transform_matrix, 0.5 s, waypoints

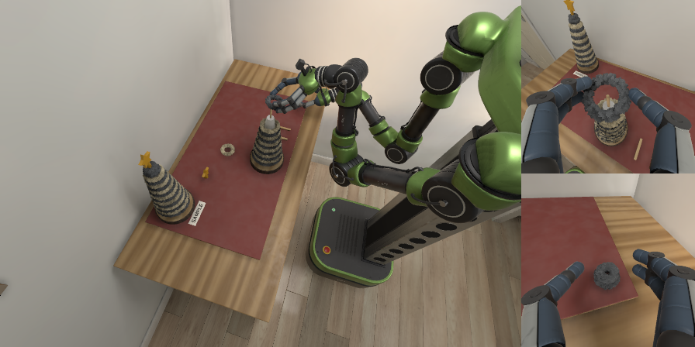R 521 -364 897, 85 -28 -44, -23 -96 16, 66, tips 0 -42 145, 12 41 146, -12 41 147. L 578 -9 1180, 75 43 -50, 43 -89 -12, 54, tips 0 36 145, 12 -30 146, -12 -40 147. Base. Camera 461 610 1771, 12 -49 -86, -96 -29 3
right matrix: 0.469 -0.233 0.852 0.521 0.030 -0.960 -0.279 -0.364 0.883 0.156 -0.443 0.897; gripper: 0.066; thumb: 0.000 -0.042 0.145; index: 0.012 0.041 0.146; middle: -0.012 0.041 0.147
left matrix: 0.504 0.431 0.749 0.578 0.125 -0.894 0.430 -0.009 0.855 -0.123 -0.504 1.180; gripper: 0.054; thumb: 0.000 0.036 0.145; index: 0.012 -0.030 0.146; middle: -0.012 -0.040 0.147
base: 0.000 0.000 0.000

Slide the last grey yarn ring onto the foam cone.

right gripper: 0.067; thumb: 0.000 -0.041 0.145
left matrix: 0.662 0.408 0.628 0.591 0.209 -0.906 0.368 -0.001 0.720 -0.112 -0.685 1.099; gripper: 0.039; thumb: 0.000 0.029 0.145; index: 0.012 -0.029 0.146; middle: -0.012 -0.028 0.146
